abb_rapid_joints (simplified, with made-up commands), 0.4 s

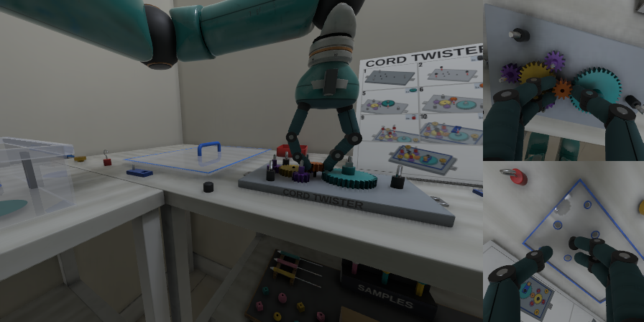R joints 111 90 -72 106 100 -89 -96, 509 -329 49, 0 0 -100, -74 67 -1, 28, tips 0 -23 146, 12 22 147, -12 22 147. L joints 118 52 -70 105 -85 96 1, 483 65 43, -1 2 -100, 19 -98 -3, 18, tips 0 18 145, 12 -17 146, -12 -17 146. Torso joints 308. Base. Head 28 12. Camera 169 44 103, 86 46 -21, 47 -88 0
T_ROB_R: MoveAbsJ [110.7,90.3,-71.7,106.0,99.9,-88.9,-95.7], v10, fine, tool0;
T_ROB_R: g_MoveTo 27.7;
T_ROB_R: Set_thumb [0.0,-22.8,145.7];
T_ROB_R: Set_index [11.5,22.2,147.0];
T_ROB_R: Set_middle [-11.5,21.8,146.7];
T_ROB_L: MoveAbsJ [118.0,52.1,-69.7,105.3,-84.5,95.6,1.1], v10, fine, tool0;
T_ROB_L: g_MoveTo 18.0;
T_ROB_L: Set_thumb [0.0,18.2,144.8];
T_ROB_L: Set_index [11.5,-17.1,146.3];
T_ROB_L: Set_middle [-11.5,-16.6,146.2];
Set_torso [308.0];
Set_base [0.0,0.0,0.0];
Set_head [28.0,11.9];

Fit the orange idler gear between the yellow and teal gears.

T_ROB_R: MoveAbsJ [109.5,90.5,-71.8,109.2,99.3,-87.5,-93.0], v50, fine, tool0;
T_ROB_R: g_MoveTo 21.2;
T_ROB_R: Set_thumb [0.0,-18.3,144.2];
T_ROB_R: Set_index [11.5,18.2,145.5];
T_ROB_R: Set_middle [-11.5,18.3,145.2];
T_ROB_L: MoveAbsJ [118.2,52.0,-69.6,105.2,-84.4,95.8,1.1], v10, fine, tool0;
T_ROB_L: g_MoveTo 21.9;
T_ROB_L: Set_thumb [0.0,21.0,144.9];
T_ROB_L: Set_index [11.5,-19.9,146.4];
T_ROB_L: Set_middle [-11.5,-19.0,146.3];
Set_base [0.1,-0.2,0.0];
